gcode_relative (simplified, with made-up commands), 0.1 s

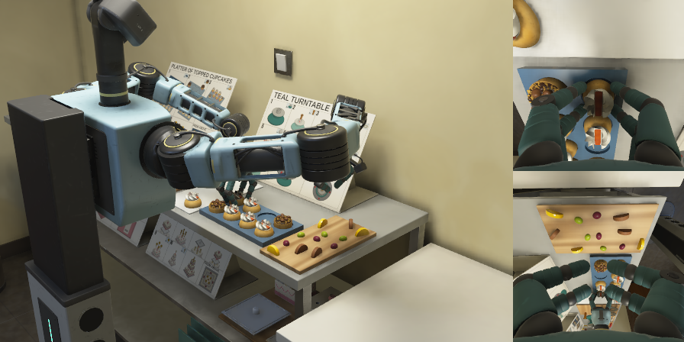R 480 -238 166, 0 28 -96, -100 -1 0, 18, tips 19 -17 109, 19 17 109, -19 17 109, -19 -17 109. L 469 101 30, 0 0 -100, 100 1 0, 31, tips 19 23 131, 19 -24 131, -19 -23 131, -19 23 130. Base. Camera -552 -1180 774, 60 70 -37, 76 -65 -1

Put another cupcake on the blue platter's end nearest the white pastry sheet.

T1 G91 G1 X0.0 Y0.0 Z0.0 A0.0 B0.0 C0.0 S18.7
T2 G91 G1 X0.0 Y0.0 Z0.0 A0.0 B0.0 C0.0 S27.4
T2 M100 (middle) 0.0 -1.2 -0.1
